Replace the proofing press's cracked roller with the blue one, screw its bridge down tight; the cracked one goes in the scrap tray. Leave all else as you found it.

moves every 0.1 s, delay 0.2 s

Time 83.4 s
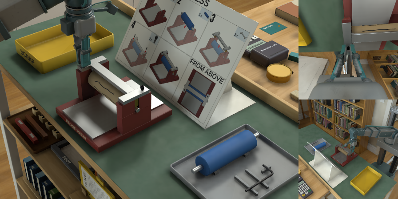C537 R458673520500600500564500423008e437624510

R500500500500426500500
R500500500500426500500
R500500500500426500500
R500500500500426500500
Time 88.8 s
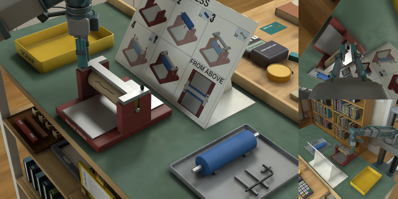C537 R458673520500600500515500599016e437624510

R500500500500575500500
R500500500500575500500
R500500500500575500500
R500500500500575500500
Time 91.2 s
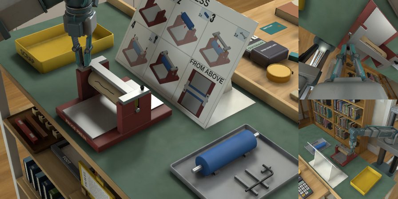C537 R458673520500600500599500488009e437624510

R500500500500426500500
R501500500500426500500
R501500500500425500500
R501500500500425500500
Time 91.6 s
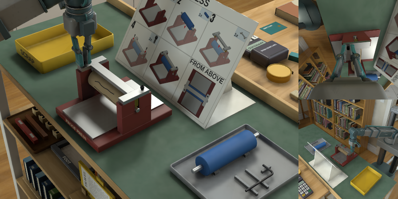C537 R458673520500600500576500565009e437624510

R501500500500425500500
R501500500500425500500
R501500500500425500500
R501500500500426500500
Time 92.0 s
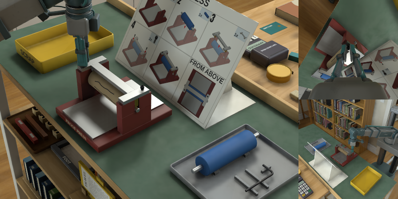C537 R458673520500600500502500600009e437624510

R501500500500426500500
R501500500500426500500
R501500500500425500500
R501500500500425500500
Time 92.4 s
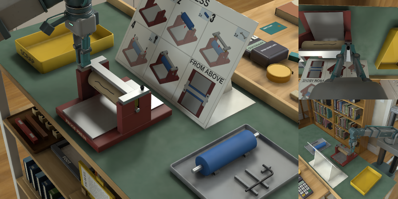C537 R458673520500600499427500568009e437624510

R501500500500425500500
R500500500500425500500
R500500500500425500500
R500499500500426500500
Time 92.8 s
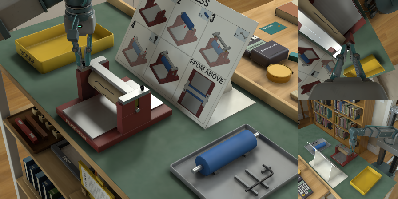C537 R458673520500600499400500491009e437624510

R500499500500426500500
R500499500500426500500
R500499500500425500500
R500499500500429500500
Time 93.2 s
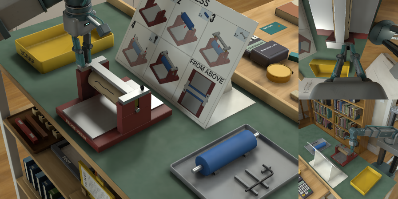C537 R458672520501600500439500420009e437624510

R500499500500448500500
hold
hold
hold
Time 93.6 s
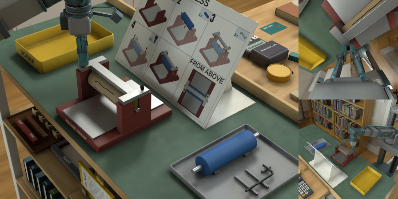C537 R458672520501600500513500401009e437623510

hold
hold
R500501500
R500502500500500500515
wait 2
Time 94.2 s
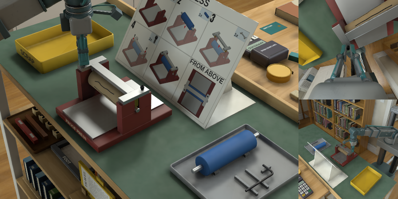C537 R458672520501600500522500402009e437623510

hold
hold
hold
R501498500500501500518
